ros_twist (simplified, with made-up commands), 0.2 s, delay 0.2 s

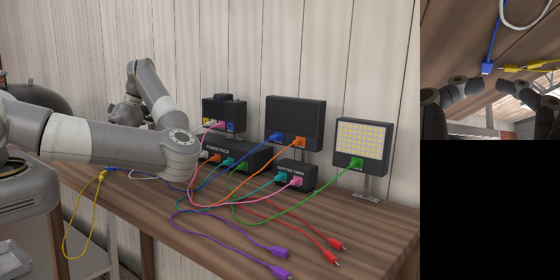R 455 200 59, -28 24 -93, -79 -61 8, 15, tips 0 -20 157, 30 125 157, 0 18 160, -30 125 157. Base. Camera -116 -783 392, 70 67 -25, 69 -72 0

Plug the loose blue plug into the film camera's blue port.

twist: {linear: {x: 0.000, y: 0.002, z: 0.000}, angular: {x: 0.01, y: 0.00, z: -0.01}}
gripper: {position: 0.015}
thumb: {thumb_x: 0.000, thumb_y: 0.000, thumb_z: 0.000}
index: {index_x: 0.000, index_y: 0.000, index_z: 0.000}
middle: {middle_x: 0.000, middle_y: 0.000, middle_z: 0.000}
ring: {ring_x: 0.000, ring_y: 0.000, ring_z: 0.000}
cmd_vel: {linear: {x: 0.000, y: 0.000}, angular: {z: 0.00}}
